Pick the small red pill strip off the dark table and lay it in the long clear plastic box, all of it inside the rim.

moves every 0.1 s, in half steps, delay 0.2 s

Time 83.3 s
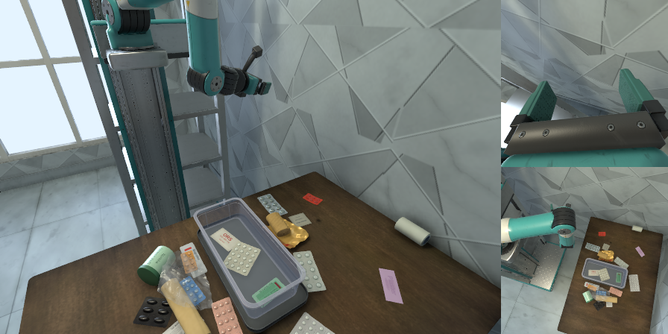C531 R505549478546521586581530449094e474475418

hold
R504502496492500490500
R508506492479502473500
R514512486463502455500
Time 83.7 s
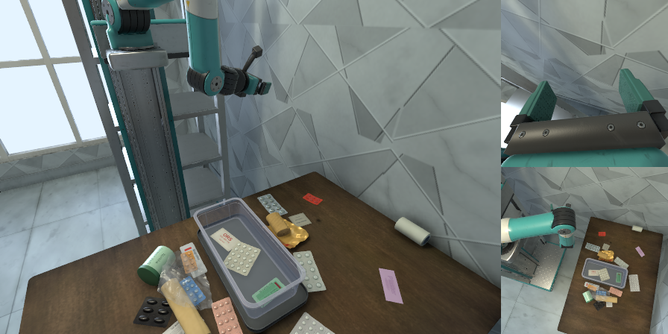C531 R505549478547521586581529449094e474475418

R517516481450502441500
R519518477440500436500
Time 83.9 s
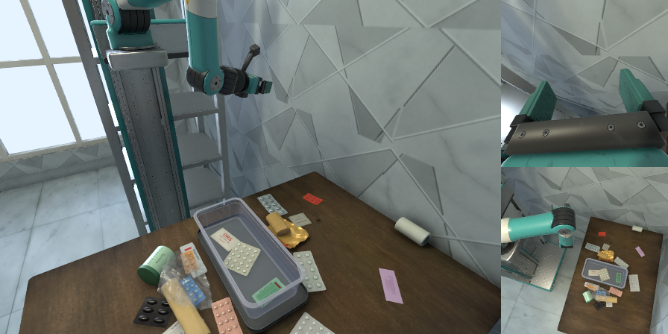C531 R506550477550523583583514446094e473475418

R519520475436498436500
R521518475432496436500
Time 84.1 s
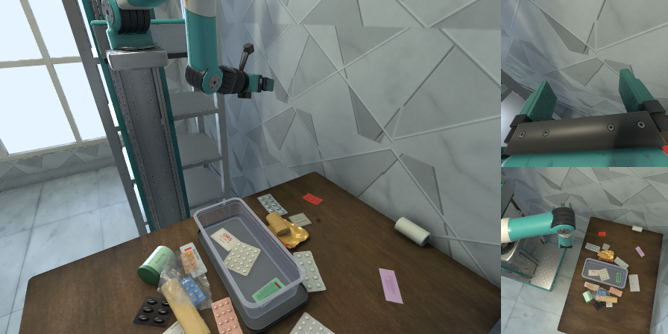C531 R508552475556527578583484446094e473474418

R521518475430494440500
R521520475424492444500
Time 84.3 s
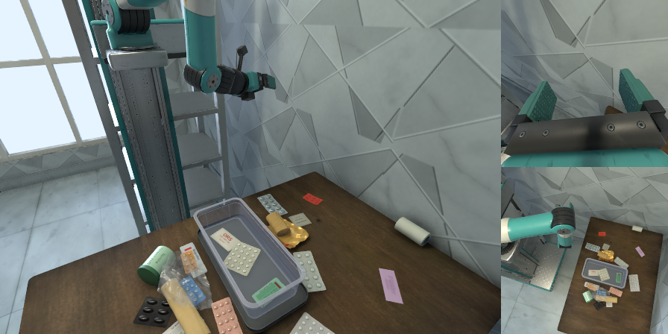C531 R510553473561531573578461452094e473474418

R521520473422490446500
R519518475423488452500
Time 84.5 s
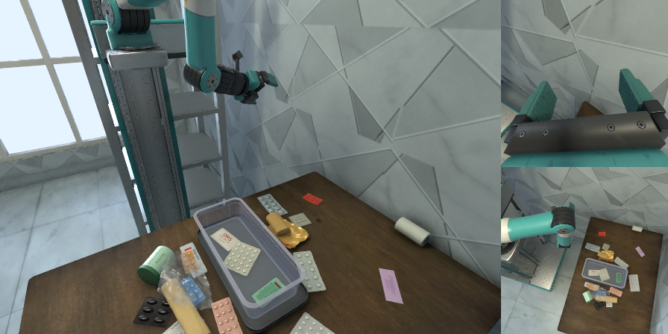C531 R513556469568535564564429471094e473474418

R519520473419486454500
R521518473417484460500
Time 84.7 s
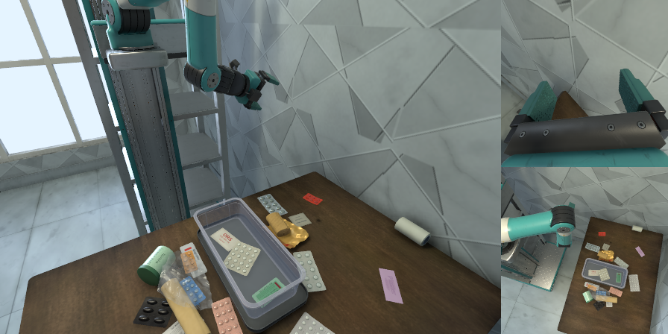C531 R514557467571538559554416489094e474473419

R521520471415482462500
R521520473413480467500
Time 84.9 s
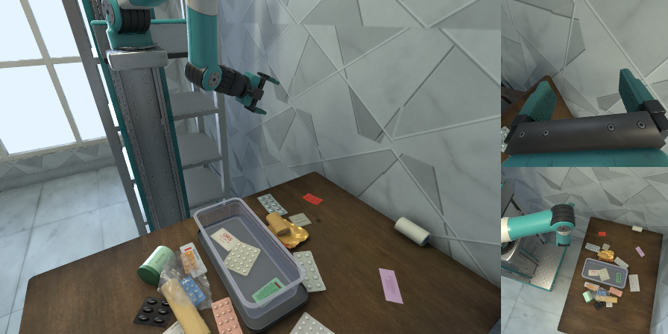C531 R517560464576543548536410524094e475473420

R521522471413478471500
R521520471413476475500
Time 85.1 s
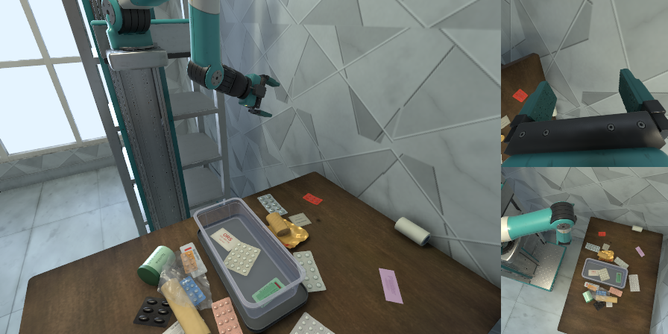C531 R519561462578546542525415546094e476472422

R521520471413476481500
R521520471412474485500
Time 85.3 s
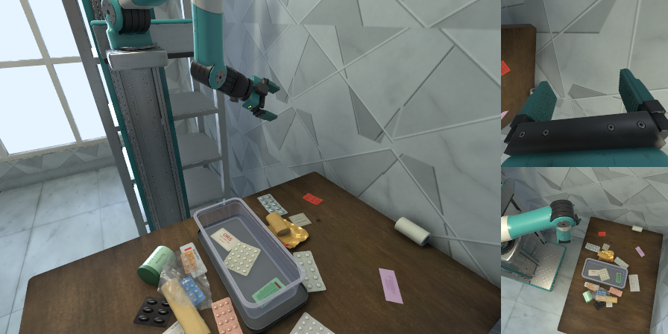C531 R521564458581550531509437577094e477472424

R521520471412472489500
R521522469410470493500
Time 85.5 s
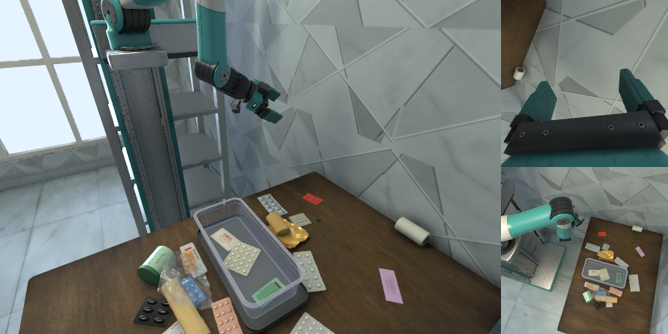C531 R524566455582553522498464593094e479472426

R521520469412472497500
R521520467412470501500
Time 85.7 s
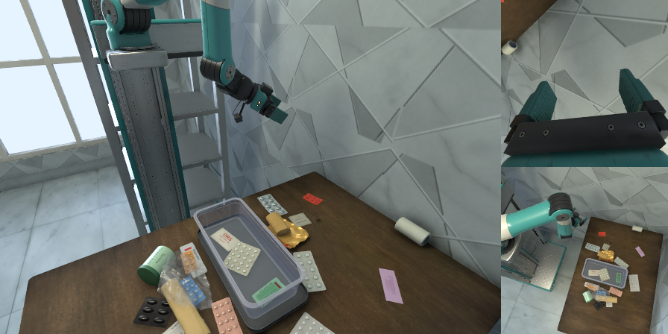C531 R526569452582555513487495599094e480470430

R519522467412468505500
R521522469412468511500
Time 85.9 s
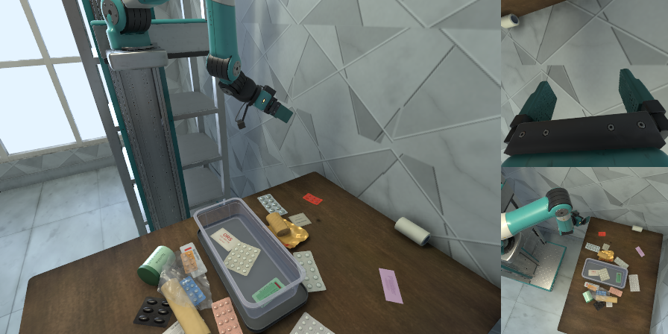C531 R528571449582557504477527594094e482469434

R521522469414468515500
R521522467415468518500
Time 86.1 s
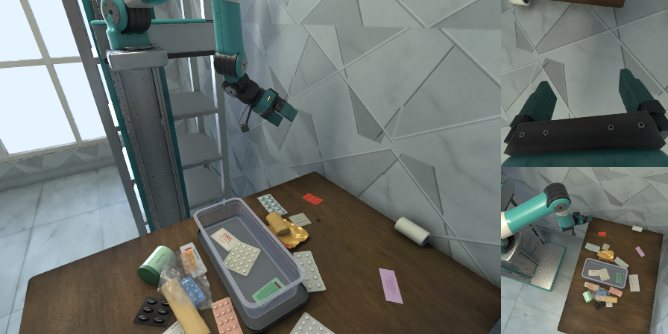C531 R530573445581559495466553577094e484468439

R521526463415468520500
R521526465417468524500
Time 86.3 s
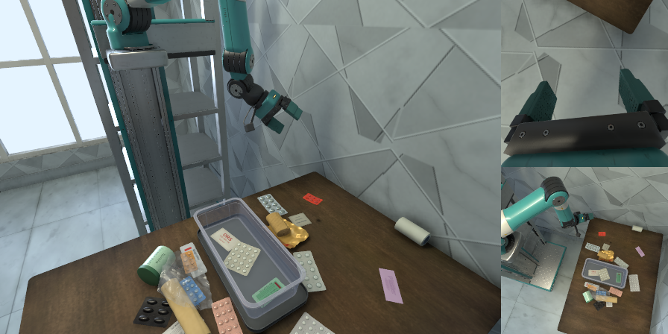C531 R532575443579560489457568559094e487468445

R521532463417468530461
R523536463421468536500
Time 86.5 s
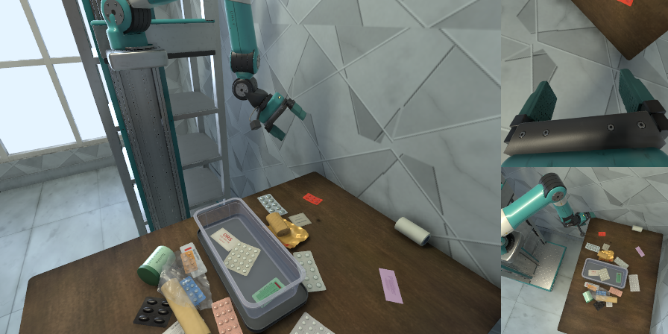C531 R535578439577560477444580523094e489469452

R525542461423466540500
R525552459425466544500
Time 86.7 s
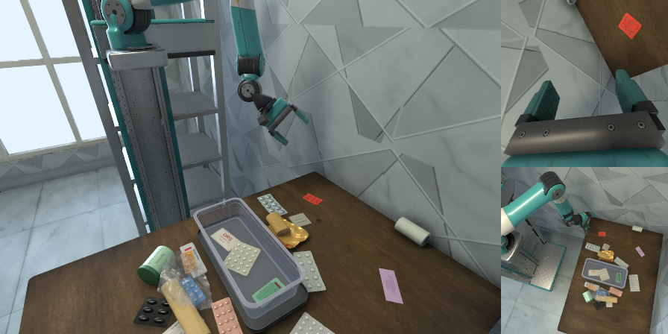C531 R538581435573561469434575492073e491473457

R527566457427466548500
R529582457435468548500
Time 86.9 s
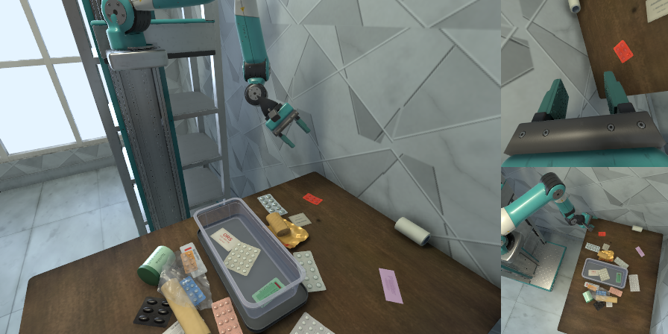C531 R540585431569561461427559465055e493478460

R529596457447472546500
R527602461461480535500
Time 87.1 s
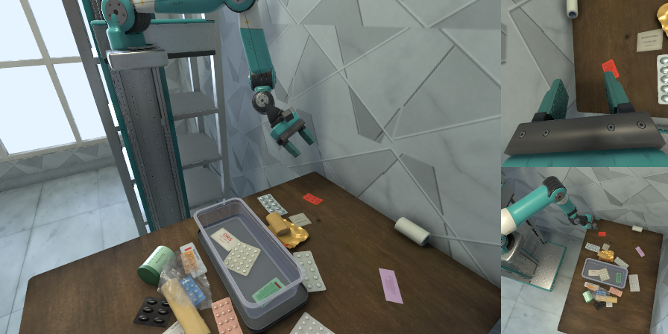C531 R544592426563562453425534443055e495486461

R523602467477488523500
R515592474488494512500
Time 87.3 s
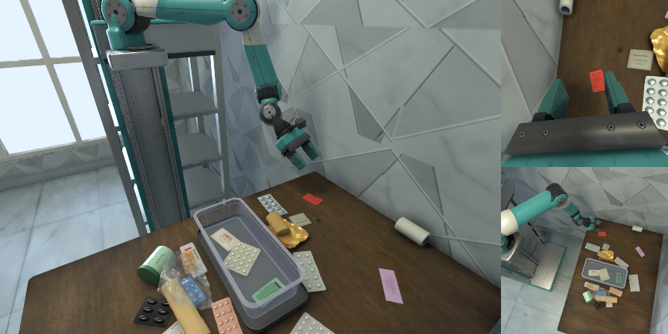C531 R547602422558562448427511432055e495497461

R509568482
R504544490500500502500
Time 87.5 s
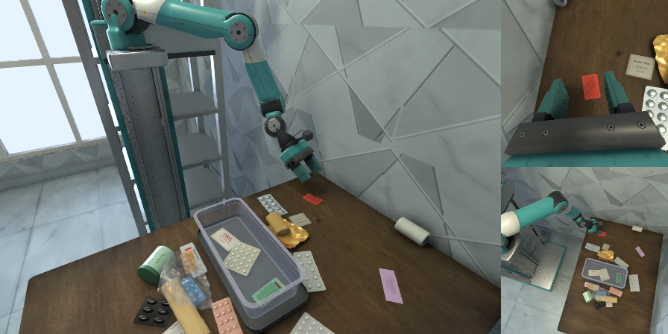C531 R550613419556562445430501429055e494510460

hold
hold
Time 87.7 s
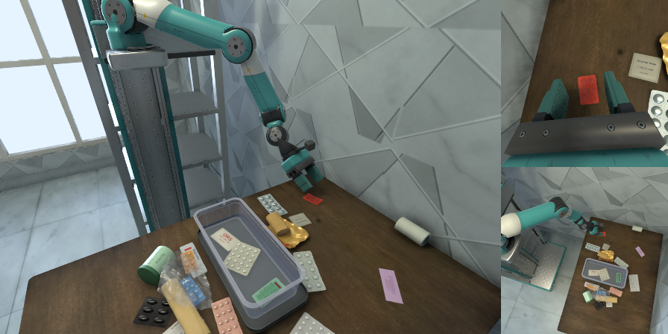C531 R551619417556562445430500429055e492518459

hold
R504512496502500500496
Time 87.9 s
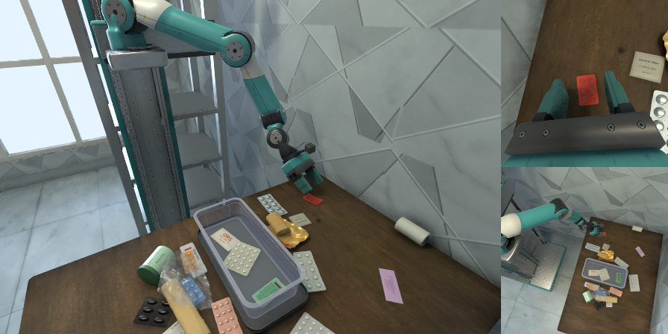C531 R551620417556562445430499428055e491521459

R510522492
R510528490500500500496
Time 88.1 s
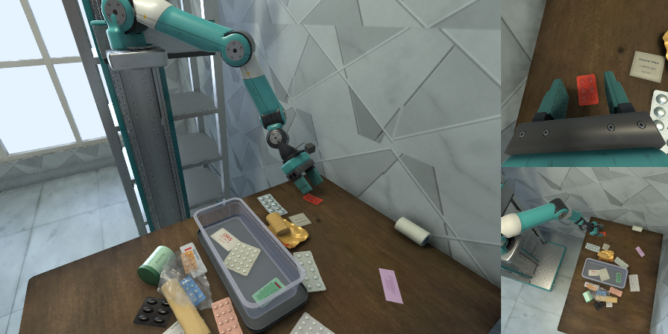C531 R551620417556562445430500428054e491521459

R508526494
R504522496500500500497
